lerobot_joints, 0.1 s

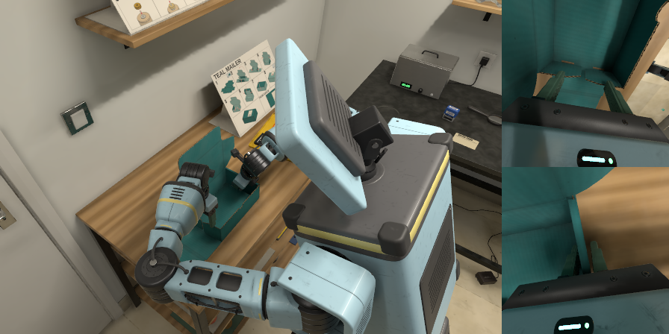R joints 105 30 -103 105 48 -76 81, 538 -130 825, 46 -9 -89, 3 -99 12, 21. L joints 104 27 -85 94 81 -90 -23, 510 102 887, 0 -2 -100, -100 -1 0, 74. Torso joints 422. Base. Camera 1 549 1802, 40 -57 -72, -81 -58 1
{"right_j1.pos": 104.9, "right_j2.pos": 30.0, "right_j3.pos": -103.2, "right_j4.pos": 105.0, "right_j5.pos": 48.0, "right_j6.pos": -76.4, "right_j7.pos": 81.4, "right_grip.pos": 19, "left_j1.pos": 103.7, "left_j2.pos": 26.8, "left_j3.pos": -84.9, "left_j4.pos": 93.7, "left_j5.pos": 80.6, "left_j6.pos": -89.9, "left_j7.pos": -22.9, "left_grip.pos": 68, "t1.pos": 421.8, "forward.pos": 0.0, "left.pos": 0.0, "turn_left.pos": 0.0}

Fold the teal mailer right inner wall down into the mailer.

{"right_j1.pos": 105.3, "right_j2.pos": 29.5, "right_j3.pos": -103.2, "right_j4.pos": 104.8, "right_j5.pos": 47.4, "right_j6.pos": -78.2, "right_j7.pos": 81.8, "right_grip.pos": 18, "left_j1.pos": 102.9, "left_j2.pos": 26.7, "left_j3.pos": -85.7, "left_j4.pos": 93.6, "left_j5.pos": 79.7, "left_j6.pos": -89.2, "left_j7.pos": -23.0, "left_grip.pos": 68, "t1.pos": 420.5, "forward.pos": 0.1, "left.pos": 0.0, "turn_left.pos": 0.0}
